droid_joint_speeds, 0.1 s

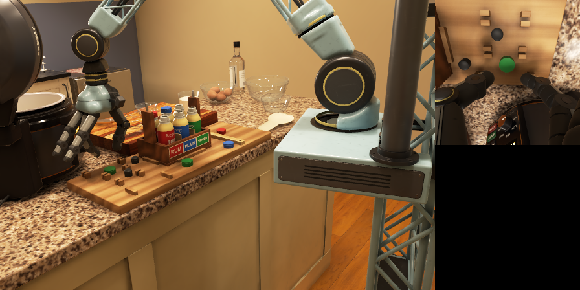R joints -2 31 18 107 -12 44 -45, 668 186 107, 0 2 -100, 31 95 2, 41, tips 0 -33 175, 30 125 157, 0 31 178, -30 125 157. Torso joints 551. Camera -44 982 470, 40 -85 -34, -91 -41 -5

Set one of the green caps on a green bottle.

[-0.01, 0.05, -0.02, 0.00, -0.02, -0.04, 0.01, 0.73, 0.000, 0.000, 0.000, 0.000, 0.000, 0.000, 0.000, 0.000, 0.000, 0.000, 0.000, 0.000, 0.001]
